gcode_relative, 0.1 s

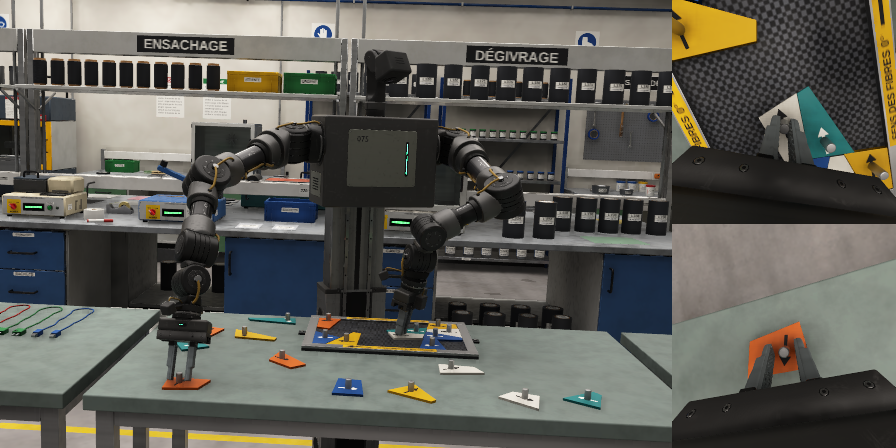R 608 -618 23, 38 -14 -91, -36 -93 0, 28. L 373 -9 30, -16 -14 -98, -65 76 -1, 13. Base. Camera 2172 -731 581, -95 28 -14, 28 96 4

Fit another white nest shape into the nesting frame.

T1 G91 G1 X0.1 Y0.1 Z-0.5 A0.0 B0.0 C0.0 S0.4
T2 G91 G1 X0.3 Y-0.1 Z0.0 A0.0 B0.0 C0.0 S28.5
